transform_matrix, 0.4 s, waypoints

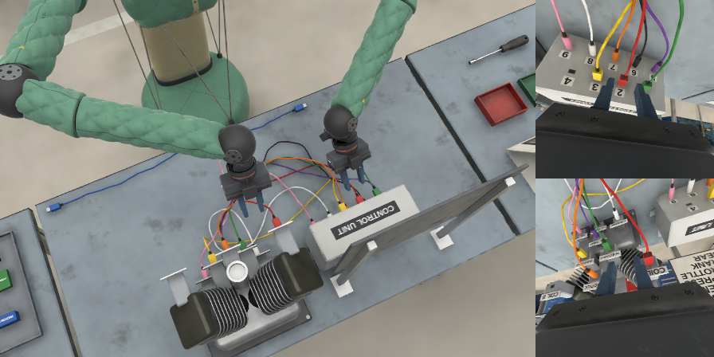R 943 -73 1183, 47 -3 -88, 8 100 1, 30. L 944 237 1029, 58 4 -81, -7 100 0, 36. Base. Camera 1294 -197 2401, -31 15 -94, 41 91 1
right matrix: -0.878 0.077 0.472 0.943 0.071 0.997 -0.031 -0.073 -0.473 0.006 -0.881 1.183; gripper: 0.030
left matrix: -0.809 -0.069 0.583 0.944 -0.058 0.998 0.039 0.237 -0.585 -0.002 -0.811 1.029; gripper: 0.036
base: 0.000 0.000 0.000

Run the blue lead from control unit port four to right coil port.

right matrix: -0.811 0.354 0.465 0.860 0.310 0.935 -0.170 -0.193 -0.495 0.006 -0.869 1.146
left matrix: -0.775 -0.293 0.560 0.870 -0.239 0.956 0.169 0.232 -0.585 -0.003 -0.811 1.030
